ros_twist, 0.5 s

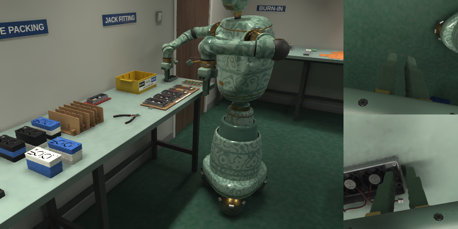R 380 -441 33, 0 0 -100, 72 70 0, 18. L 442 410 193, 1 0 -100, -72 -70 -1, 13. Base. Camera 964 1567 607, -27 -88 -38, -96 29 0

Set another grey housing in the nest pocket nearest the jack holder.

right_twist: {linear: {x: -0.001, y: 0.000, z: -0.012}, angular: {x: 0.01, y: -0.01, z: 0.00}}
right_gripper: {position: 0.018}
left_twist: {linear: {x: 0.000, y: 0.000, z: 0.000}, angular: {x: 0.00, y: 0.00, z: 0.00}}
left_gripper: {position: 0.013}
cmd_vel: {linear: {x: 0.000, y: 0.000}, angular: {z: 0.000}}
